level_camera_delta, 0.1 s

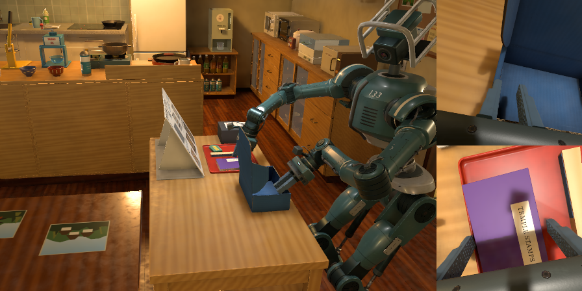R 105 739 1547, -30 95 -6, -20 0 98, 110. L 231 688 1226, -74 66 -13, -17 1 99, 24. Base. Camera 847, 1 40 92, 100 -3 0

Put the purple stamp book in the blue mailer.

R498501499500500500500 L500512499502500497499
